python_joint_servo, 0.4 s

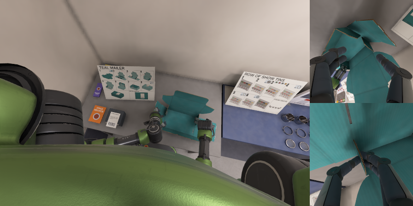R joints 3 -20 95 -29 -58 -63, 405 -243 59, 46 25 -86, 8 95 31, 0, tips 0 -8 143, 12 3 147, -12 8 146. L joints -60 -26 115 -56 -75 -72, 330 31 179, 39 -21 -90, 81 53 23, 71, tips 0 45 145, 12 -43 147, -12 -43 147. Torso joints 821. Base. Camera 87 14 1002, 37 9 -92, 24 -97 0
right.servo_j([0.046, -0.346, 1.656, -0.498, -1.016, -1.103])
right.gripper.move(0.000)
right.move_thumb(0.000, -0.008, 0.143)
right.move_index(0.012, 0.003, 0.147)
right.move_middle(-0.012, 0.008, 0.146)
left.servo_j([-1.046, -0.457, 2.004, -0.984, -1.303, -1.257])
left.gripper.move(0.071)
left.move_thumb(0.000, 0.045, 0.145)
left.move_index(0.012, -0.043, 0.147)
left.move_middle(-0.012, -0.043, 0.147)
torso.move(0.821)
base.move(0.000, 0.000, 0.000)

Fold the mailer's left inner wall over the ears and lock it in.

right.servo_j([0.047, -0.342, 1.645, -0.494, -1.022, -1.109])
right.move_thumb(0.000, 0.013, 0.132)
right.move_index(0.012, -0.026, 0.125)
right.move_middle(-0.012, -0.016, 0.133)
left.servo_j([-1.016, -0.720, 1.863, -1.638, -0.867, -0.919])
left.move_index(0.012, -0.044, 0.147)
left.move_middle(-0.012, -0.044, 0.147)
